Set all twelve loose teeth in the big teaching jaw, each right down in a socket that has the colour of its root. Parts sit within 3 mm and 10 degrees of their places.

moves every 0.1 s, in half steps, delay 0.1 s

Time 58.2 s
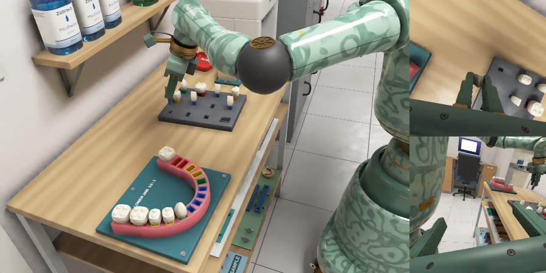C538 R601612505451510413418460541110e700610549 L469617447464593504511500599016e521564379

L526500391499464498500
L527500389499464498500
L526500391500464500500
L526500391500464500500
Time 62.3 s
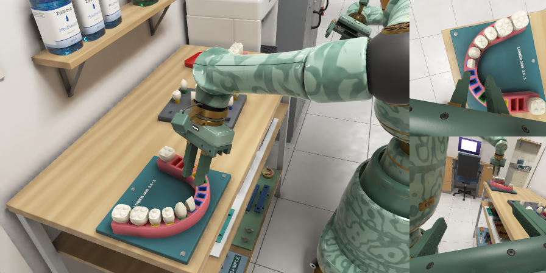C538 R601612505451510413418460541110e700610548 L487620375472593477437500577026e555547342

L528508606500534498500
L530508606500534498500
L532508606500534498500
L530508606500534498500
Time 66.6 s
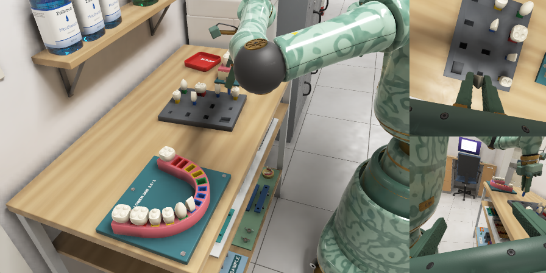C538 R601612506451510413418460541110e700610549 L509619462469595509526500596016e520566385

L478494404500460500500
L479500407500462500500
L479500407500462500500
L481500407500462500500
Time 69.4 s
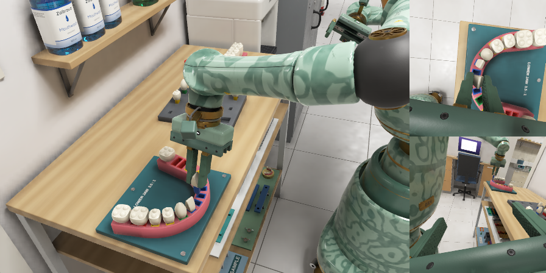C538 R601612505451510413418460541110e700610548 L488623371484595473414500551016e552549343

L500538498
L500536500
L500534500500500500500
L500520500
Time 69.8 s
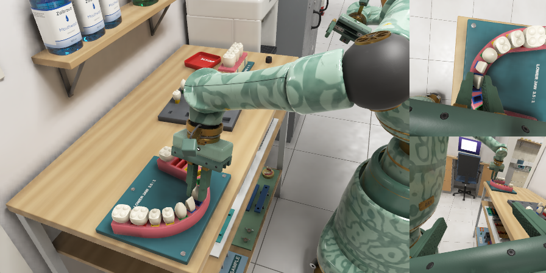C538 R601612505451510413418460541110e700610548 L487632370484595473414500551016e550550345

hold
L502502500500500500500
hold
hold
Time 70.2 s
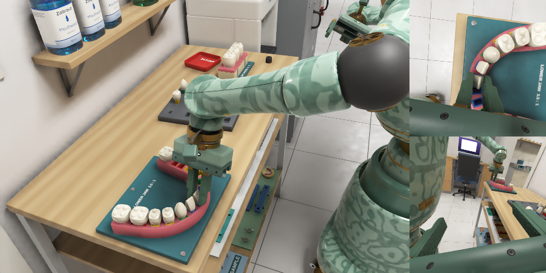C538 R601612505451510413418460541110e700610548 L487634370483595472414500551016e549551345

L502502500500500500510
hold
hold
hold
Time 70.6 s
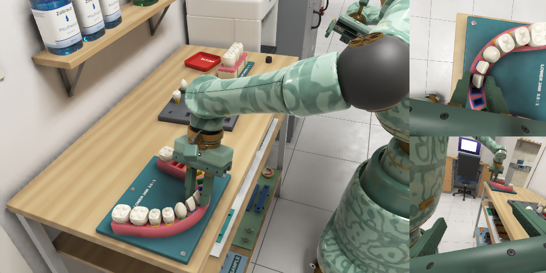C538 R601612505451510413418460541110e700610548 L487634370483594472414500551026e549551345

L500496500
L500472500
L501446504500502500500
L501430523500508500500
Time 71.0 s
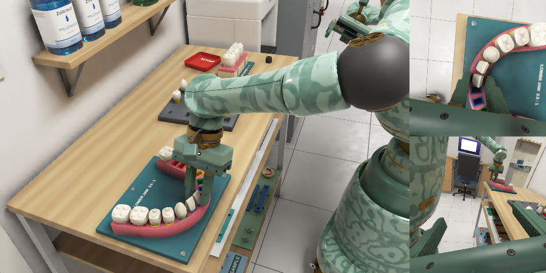C538 R601612505451510413418460541110e700610548 L487632370483595472414500551026e549550345

L499432547500518500500
L497460573500528500500
L496490592500534500500
L496506600498536500500
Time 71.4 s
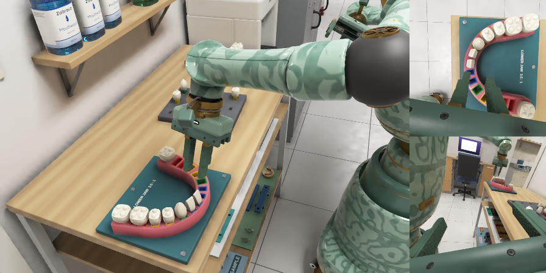C538 R601612505451510413418460541110e700610548 L487620379480595475421500561026e549549345

L498506602500538500503
L498506600500538500500
L498506602500538500500
L496508602500538502500
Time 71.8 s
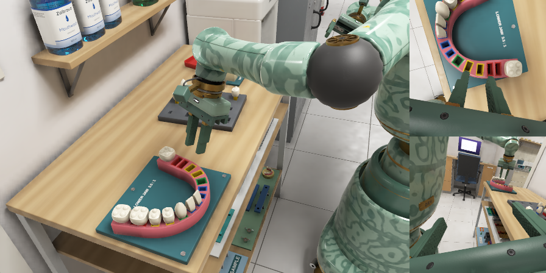C538 R601612505451510413418460541110e700610548 L487621400474594480440500580029e540554352

L498508602500538502500
L498506602500538500500
L498504600500538500500e461518552
L498506602502538500500
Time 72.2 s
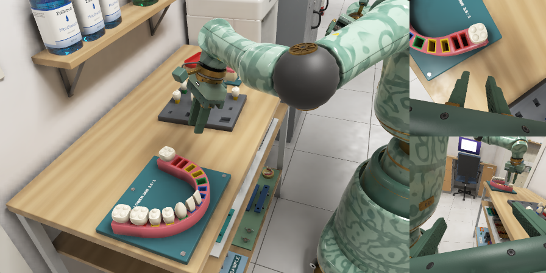C538 R601612505451510413418460541110e700610548 L486623421469594487464501593029e531560362

L500506603502538500500
L500508601500538500500
L500506603500538502500
L498506600500538502500
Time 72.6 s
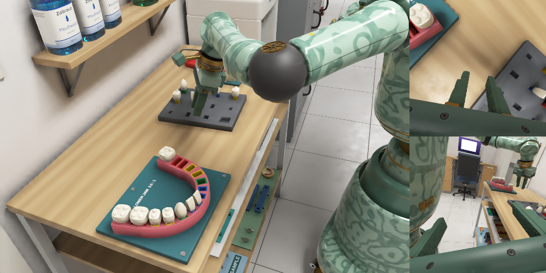C538 R601612505451510413418460541110e700610548 L486625443467594497491500600029e524564375

L500506601502538500503
L501504597502536500500
L501504591502534500500
L500502568500524500500
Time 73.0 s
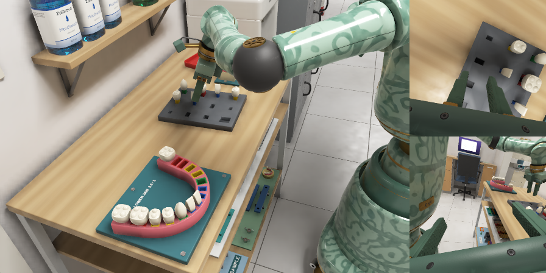C538 R601612505451510413418460541110e700610548 L486626464467594506518500598032e519567390

L500502541500516500500
L500500527501510502500
L501500521501508502500
L501500515500506500500
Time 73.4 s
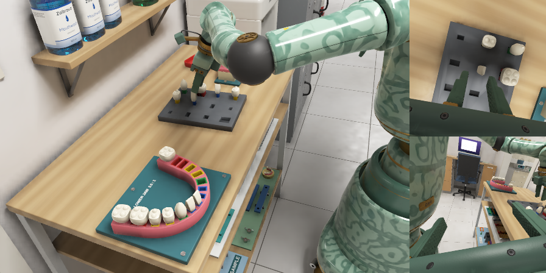C538 R601612505451510413418460541110e700610548 L486627475468594510532500595032e517569398

hold
hold
hold
hold
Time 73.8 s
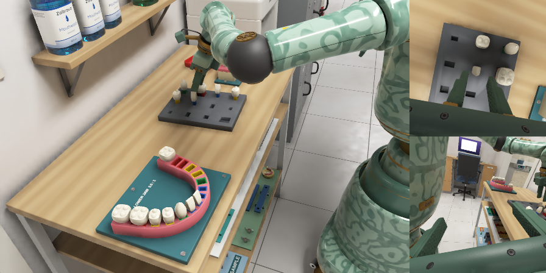C538 R601612505451510413418460541110e700610548 L486627477468594511534501594032e517569399

L492520500
L483542502502498500500
L485552501
L494544501502500500497
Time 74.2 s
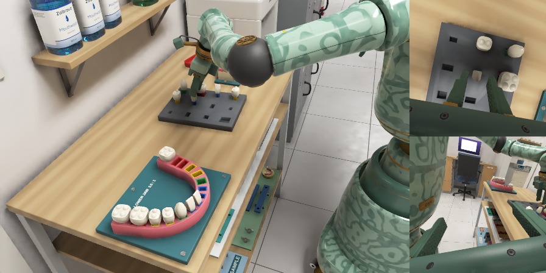C538 R601612505451510413418460541110e700610548 L484632477468594511533500594032e517571400

L498528500500500502500
L500512500
L500502500500500500500
hold
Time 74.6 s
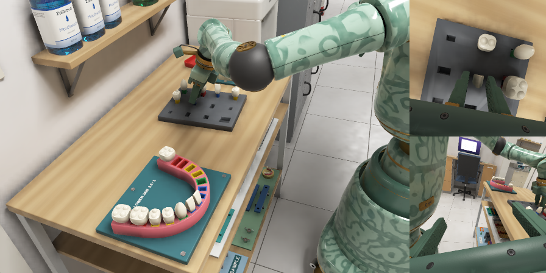C538 R601612505451510413418460541110e700610548 L483638477467594511533500594029e518574401

hold
L502498499500500500471
hold
hold
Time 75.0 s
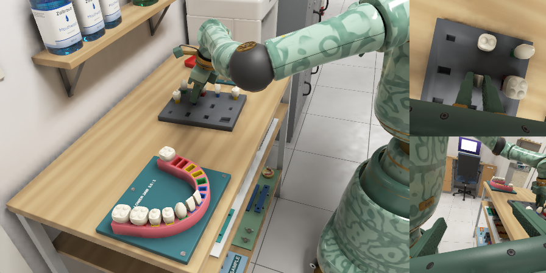C538 R601612505451510413418460541110e700610548 L483638477468594512534500594016e518574401

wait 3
L500472500
L500440498
L502412490500496500500
L504406476500488500500
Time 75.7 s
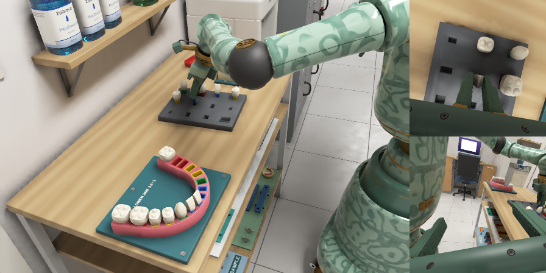C538 R601612505451510413418460541110e700610548 L483632477468594512533500594016e517572400

L503428451500476500500
L504458431500468500500
L505482419500462500500
L504494415500460498500
